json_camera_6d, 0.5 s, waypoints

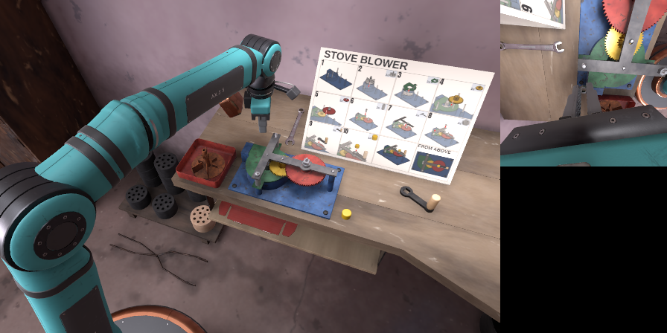R 37 -115 944, 7 63 78, -8 78 -62, 12. Camera 1583, -7 -63 -77
{"arm": {"position": [0.037, -0.115, 0.944], "rotation": [0.994, 0.022, -0.105, -0.083, 0.778, -0.622], "gripper": 0.012}}

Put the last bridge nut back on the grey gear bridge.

{"arm": {"position": [0.072, -0.107, 0.935], "rotation": [0.937, -0.311, 0.160, 0.341, 0.715, -0.610], "gripper": 0.000}}
